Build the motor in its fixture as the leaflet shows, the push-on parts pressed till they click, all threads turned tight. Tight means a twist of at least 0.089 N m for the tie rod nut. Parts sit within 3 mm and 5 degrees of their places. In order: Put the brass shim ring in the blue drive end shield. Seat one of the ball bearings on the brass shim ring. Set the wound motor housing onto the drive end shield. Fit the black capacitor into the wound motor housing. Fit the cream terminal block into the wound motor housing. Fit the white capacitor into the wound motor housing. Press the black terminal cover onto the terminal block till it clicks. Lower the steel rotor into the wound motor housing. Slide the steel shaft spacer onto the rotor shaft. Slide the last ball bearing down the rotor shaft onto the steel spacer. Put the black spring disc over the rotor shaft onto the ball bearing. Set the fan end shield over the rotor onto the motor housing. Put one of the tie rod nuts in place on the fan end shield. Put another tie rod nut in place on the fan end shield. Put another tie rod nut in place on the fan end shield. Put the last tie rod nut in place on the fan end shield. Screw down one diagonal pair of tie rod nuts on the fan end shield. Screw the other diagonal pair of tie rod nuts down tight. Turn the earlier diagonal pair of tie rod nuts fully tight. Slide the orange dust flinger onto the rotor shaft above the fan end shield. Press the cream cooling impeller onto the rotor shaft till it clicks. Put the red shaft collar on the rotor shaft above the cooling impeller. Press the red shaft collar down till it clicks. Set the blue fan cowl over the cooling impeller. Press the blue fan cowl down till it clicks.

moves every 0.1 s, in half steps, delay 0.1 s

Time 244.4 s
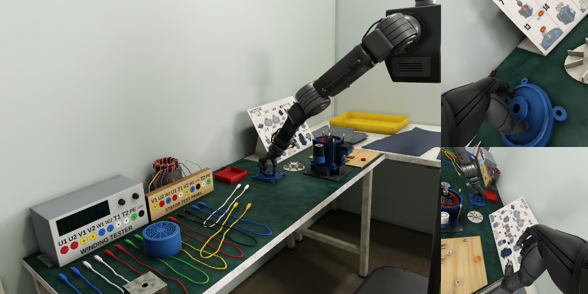C517 R641578703500600499400500504027t513512591i513566592m505536562r492534555l483533550e733523678 L542652629500600500568500427042t513488605i520434605m505434605r491466554l482467549e575559557

L503446499501506498500r500500498
L511424496501516498500r500500498l500500498
L522412495501526498500t502473493m499515496r500500498l500500498e445440458
L537408493498536499500
L546408493498544499500r500500498l500500498
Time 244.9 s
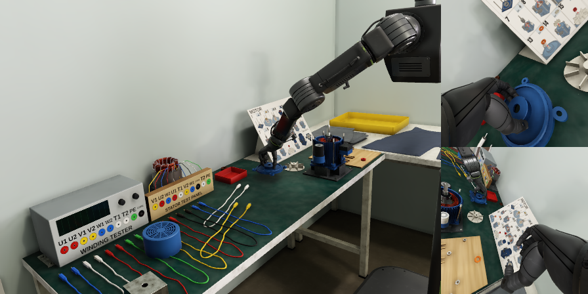C517 R641578704500600499400500504027t513512591i513566592m505536562r492534555l483533550e733523678 L542643629500600500564500424041t513488605i521434605m506434605r492467551l482467546e567552550

L555412493498548499500
L561412494499550497500
L564412496501550498500e466426488
L571408497501550498500r500499499l500499499
L577406498501550498500
